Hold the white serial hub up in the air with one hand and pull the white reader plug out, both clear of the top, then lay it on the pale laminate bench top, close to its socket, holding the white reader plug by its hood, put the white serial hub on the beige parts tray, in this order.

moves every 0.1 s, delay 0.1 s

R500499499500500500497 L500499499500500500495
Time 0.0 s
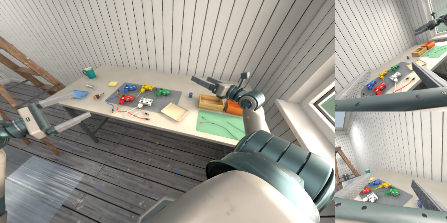C545 R549582393444507582580531552128e608644291 L406588348567507573570527434128e375631230

R493503501499498497500 L505502503497498501500
R482509505497495493496 L512507509493496502489
R471516510495492488500 L521512516488494504500
R463521513494489484497 L526517521484491505492
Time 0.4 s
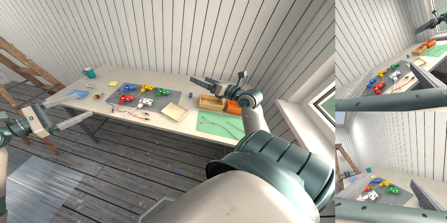C545 R544585395441513579579528555121e610642295 L410590351565513575571524434115e374630231

R458524515493488482500 L530520524481490506500
R457525515492487481496 L532520524480489506493
R456525515492487481500 L532520524480489506500
R457526515492487481497 L531520524480489506492e509484544
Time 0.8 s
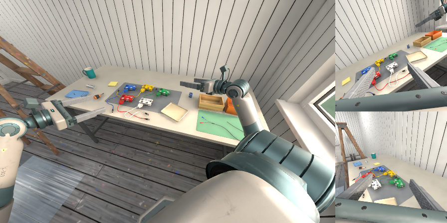C545 R531592400435530570576518562114e614634306 L419596358556532577577516438100e373626237

R457526514492487481500 L531520524480489506500
R458526514492487481496 L531520523480489506493
R459525514492487481500 L531519522480489507500
R460524514492487481500 L531519521480489507500
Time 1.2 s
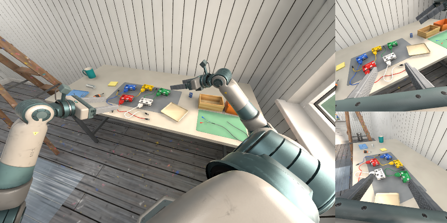C545 R515602406435552555568508573107e616615329 L431604367542555572584507446085e378618256

R462523514492487481497e465470553 L530519521480490506492
R461523514492487481500e451483551 L531519521480490506500
R460523514492487481496 L531519521480489506493
R458523514492487481500 L532518520480489507500
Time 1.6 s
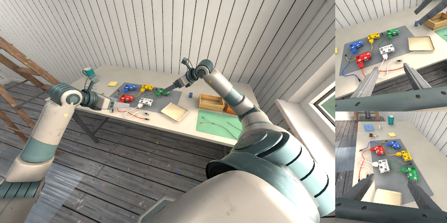C545 R504610411440569541559502581100e607608342 L440610374531571563589502454070e385612268

R459522514492487481496 L532518520480489507492
R459522514493487481500 L531517520480489507500
R460522514493487481497 L529516518482490506496
R460523514493487481500 L524512514485492505500
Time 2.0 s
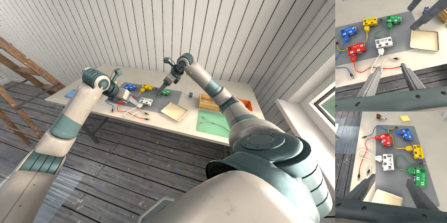C545 R490618417452584525546499589093e586604356 L451617381518586547594500465058e398602284

R460528513493487482497 L517508509490494503500
R461536513493488483500 L509504504494497502500
R467539510495491487500 L504501500
R476537507498495492500
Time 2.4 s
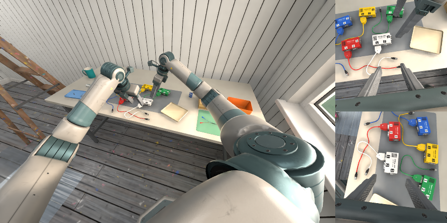C545 R477629422467594511532500595090e563599365 L456620384511592537596500471058e409595293

R487527503500498496500
R495515501
hold
R499501499
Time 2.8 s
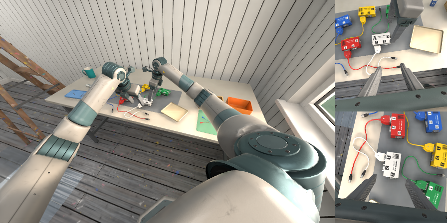C545 R473638423472596508529500596090e554599366 L457620384511592537596500471058e410595294

R499500499500500500500
hold
hold
hold
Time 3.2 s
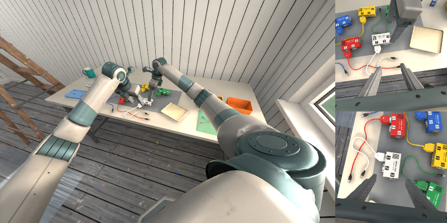C545 R473638424472596508529500596090e554600366 L457620384511592537596500471058e409595293

hold
R500497498 L500498498
R500497497
hold
L500498498
hold
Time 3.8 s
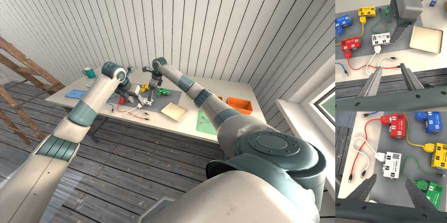C545 R473638423472596508529500596090e554600366 L457620384511592537596500471058e409595293

hold
R498509499500500500497
R496521500500500500492e492511495
R493534500 Le503502500
R492540501500500500496
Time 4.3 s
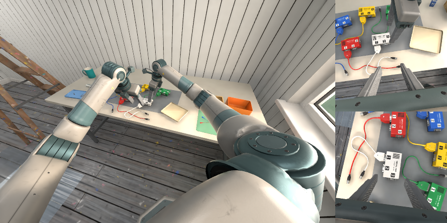C545 R472642424472596508529500596082e553601365 L457620384511592537596500471058e409595294

R492536501
R494528500
R496516499
R497507499
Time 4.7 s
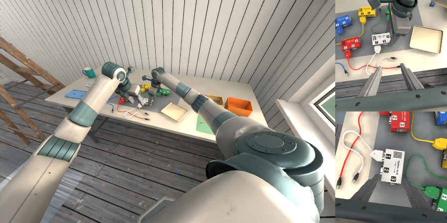C545 R470654424472596508529501596078e551606363 L457620384511592537596500471058e410596293

hold
R500500499500500500460
R500499499500500500460
R500498499500500500460
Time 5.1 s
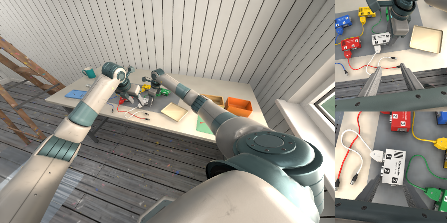C545 R469655424472596508529500596066e550607362 L457620384511592537596500471058e410596294

R500498499500500500490
R500498499500500500490
R500498499500500500490
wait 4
R500498499501500500512
hold
hold
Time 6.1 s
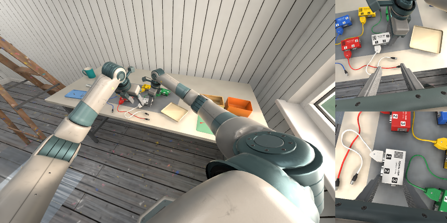C545 R469655424472596508528500596074e550607362 L457620384511592537596500471058e410595293

R500499498
R501499499
R503499500500499501500
R504499500501498502460
R504499500501499502460
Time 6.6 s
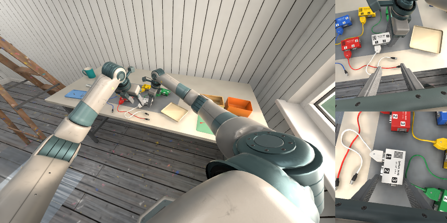C545 R469655425472596508528500596078e551607362 L457620384511592537596500471058e410595293

R502499499501499501460
R501499498500500500490
R500499498500500500490
R500499498500500500490
hold
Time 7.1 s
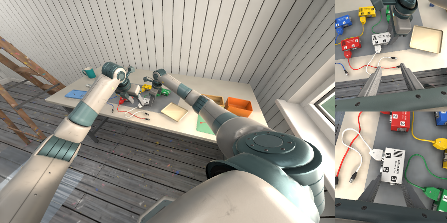C545 R470655425470595509527500596060e552607362 L457620384511592537596500471058e410596293

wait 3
R500489498 L502499500
R501479498 L505499501
R504467495 L510499503e504493504
R509461490 L514498505501500500500e504488506
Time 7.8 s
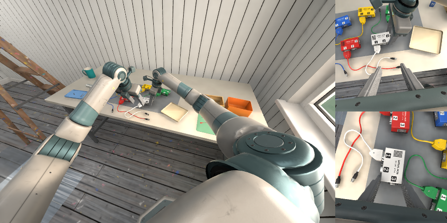C545 R471651424470595509527500596060e553605363 L458620384511592537596500471058e411595294

R518464482 L519498508e508487508
R525470474 L522498509
R532478467499501500500 L522499510
R537483463 L521499509500500500497
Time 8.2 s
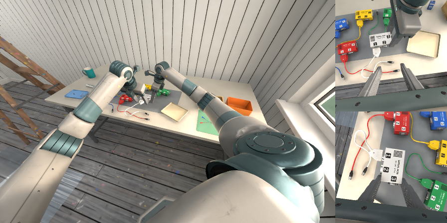C545 R477641419470595509527499596060e559604363 L464620387511592537596500471058e413591296

R539485461e543505489 L517499508501500500497
R538486461 L514499506
R532488467 L511499504
R524491474 L507499502
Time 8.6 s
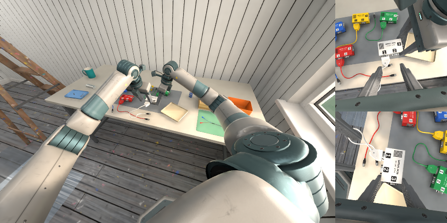C545 R489637406470595509528499596060e574605360 L470620390511592538596500471055e418590298

R514494484499501500500 L504499501
hold
hold
R500498498500500500500
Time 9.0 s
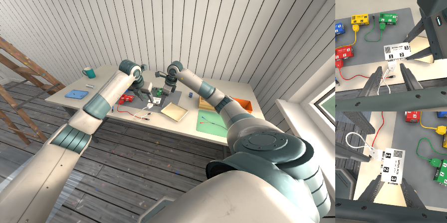C545 R493635402471595508529500596060e581605358 L471620391511592538596500471055e420589299

hold
hold
L502507498503499499500
L503517500506499498495
L504528502509499497500
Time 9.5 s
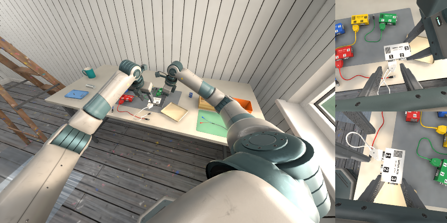C545 R493635401471595508529500596060e581605358 L471621391511591539596500471055e419592298

L504532505510500497496
R500498499 L504530507
L504523507504500498500
L503513505
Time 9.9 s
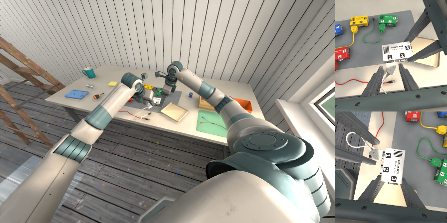C545 R493635401471595508529500596060e581605358 L473631393514587547596500472047e418599295

hold
hold
L499499498501500500460
L499499498500500500460
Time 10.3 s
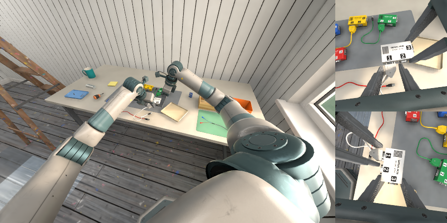C545 R494635402471595508529500596060e581605358 L473634395515586548596499472047e418601294

L500499498500500500467
hold
hold
hold
R500497499501501501500 L500499497
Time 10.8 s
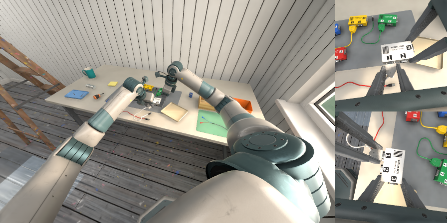C545 R494635402471595508528500596060e581605358 L473634395515586548596500472032e418601294

R500497500 L499499496
R500498502501502501500 L499499494
R501498503501503501500 L498499493
R501498505501504500500 L498499491
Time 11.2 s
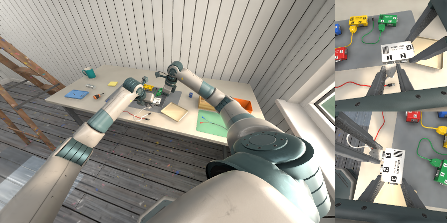C545 R493635401470595508528501596060e581605358 L473634394514586549596500472032e418602294

R502497506502505500500 L498499489
L497499486e497506496
L496499484
L495499484
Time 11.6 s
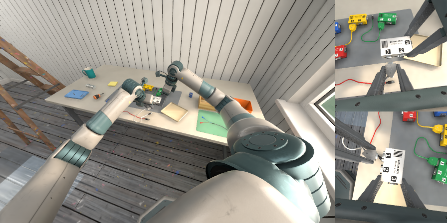C545 R494635403471595510532499595060e581605358 L473634391515586548596500472032e416603293

L495499483
L496499487
hold
L499499496
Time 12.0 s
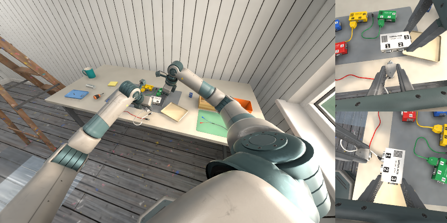C545 R494635403471595511532499595060e581605358 L471634387515586549596500472032e413606290

hold
hold
hold
hold
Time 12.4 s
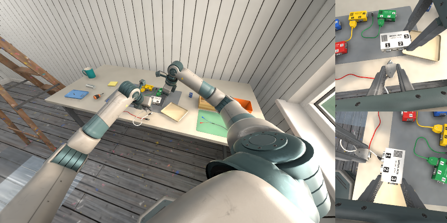C545 R494635403471595510532499595060e581605358 L471634386515586548596500472032e413606290

L493503506
L486509515
L478516525
L473521531
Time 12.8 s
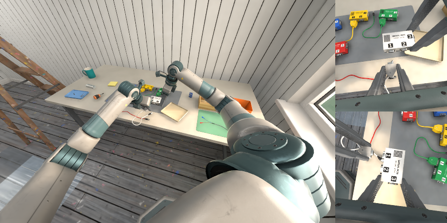C545 R494635403471595511532499595060e581605358 L468636390515587548596499472032e413605290

L470526533501500501500
L471530532
L477534524501501501500
L484536516
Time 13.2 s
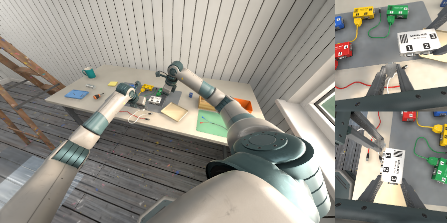C545 R494635403471595511532499595060e581605358 L459646401514587548596500472032e415603292

L492530507
L497521502
L499511500
hold
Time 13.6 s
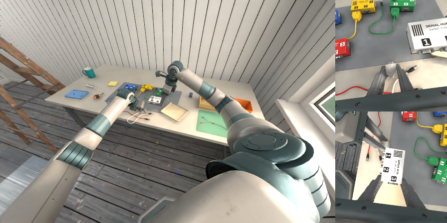C545 R494635403471595510532499595060e581605358 L457656404514587548596500471032e417605292

hold
hold
L500499498500500500512
hold
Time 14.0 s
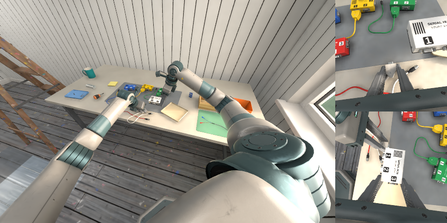C545 R494635403471595511532499595060e581605358 L456656404514587548596500471044e417606292

hold
hold
R502498498500501500500 L499496497
R512500495500505500500 L498488493
R525503491500510500500 L496478487500500500503
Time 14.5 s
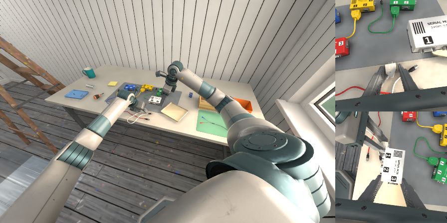C545 R494635403471595510532499595060e581605358 L457656404514587548596500471044e417606292

R540506487500516500500 L495467479e482499493
R550509483499520500500 L494459472500500500508e478500490
R553516482499521500500 L492455465e473499488
R551524483499520500500 L491455462500500500503
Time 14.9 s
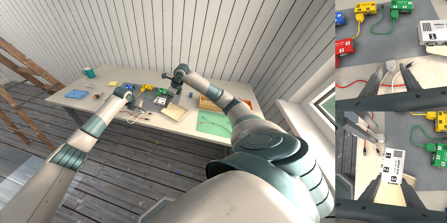C545 R507638399473595515549500587060e597604350 L455646397514586548596501471053e409606288

R538534487499515500500 L492462465
R524538492500510500500e523510478 L494471473
R512533495 L496483483
R505524498
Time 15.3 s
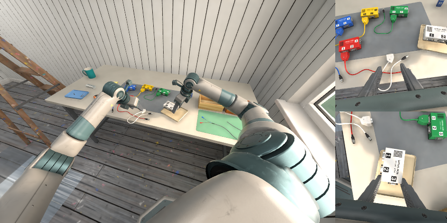C545 R519648396476595518562501578060e607605344 L452635388514586549596501471056e402605286

R502512498500501500500
hold
L500498498
hold
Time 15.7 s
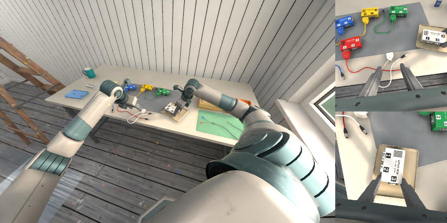C545 R520654395476595519564500577060e608607341 L452633386514586548596501471056e401604285

hold
hold
R500499499500500500517
hold
hold
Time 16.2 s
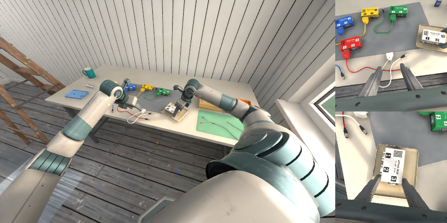C545 R520654395476595519564500577077e609607341 L452633386514587548596501471056e401604285

hold
R500497498
R502488496
R506476494
R512464488500500500503
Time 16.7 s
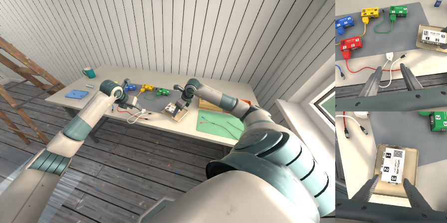C545 R521653395476595519564501577077e609607341 L452633386514587548596500471056e401604285

R517457481500500500509
R522455473
R525456468500500499503
R523464469
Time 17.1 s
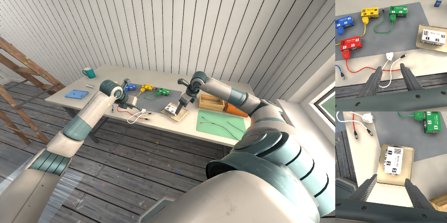C545 R526639389476595520564500577089e615598341 L452633386514587548596500471056e401604285

R519473475
R511484484
hold
hold
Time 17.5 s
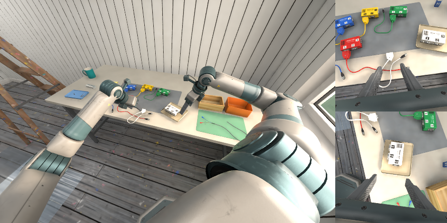C545 R532631381477595520564500577089e624587338 L452633386514587548596500471056e401604286

hold
hold
hold
hold
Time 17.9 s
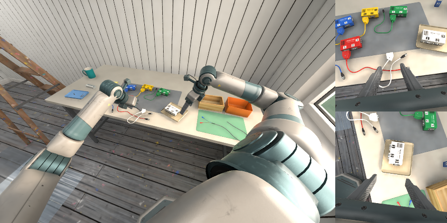C545 R532630381477595519564500577089e624586337 L452633386514587548596500471056e401604285

hold
hold
hold
